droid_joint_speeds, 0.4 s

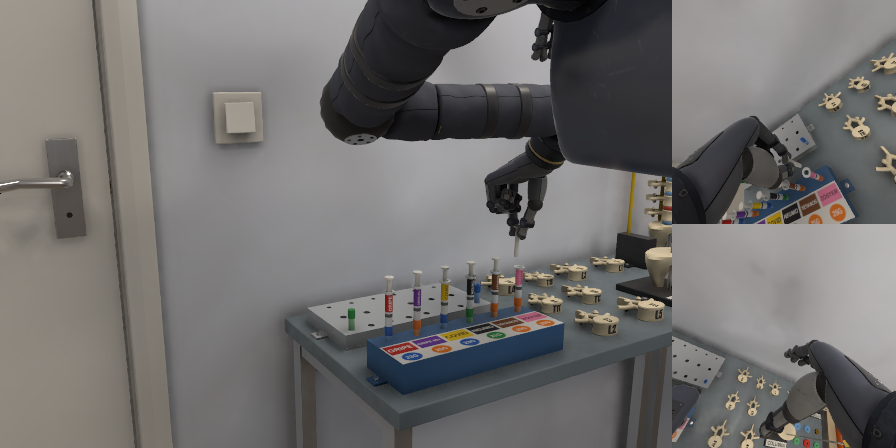R joints 91 50 -63 114 69 -96 57, 530 -205 438, 0 0 -100, 100 0 0, 96, tips 15 -12 123, 21 106 124, 4 106 125, -13 107 122, -28 104 102. L joints 67 1 -94 98 28 -100 103, 469 -94 155, 6 1 -100, -98 -16 -6, 0, tips 15 -35 124, 16 -54 126, 6 -44 67, -10 -41 60, -21 -40 54. Torso joints 751. Camera -328 466 367, 93 -30 -21, -31 -95 -2

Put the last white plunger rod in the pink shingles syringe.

[0.00, 0.00, 0.00, 0.00, 0.00, 0.00, 0.00, 0.00, 0.000, 0.000, 0.000, 0.000, 0.000, 0.000, 0.000, 0.000, 0.000, 0.000, 0.000, 0.000, 0.000, 0.000, 0.000, -0.08, 0.01, 0.00, 0.00, 0.00, 0.05, 0.02, 1.00, 0.000, 0.000, 0.000, 0.000, 0.000, 0.000, 0.000, 0.000, 0.000, 0.000, 0.000, 0.000, 0.000, 0.000, 0.000, 0.000]
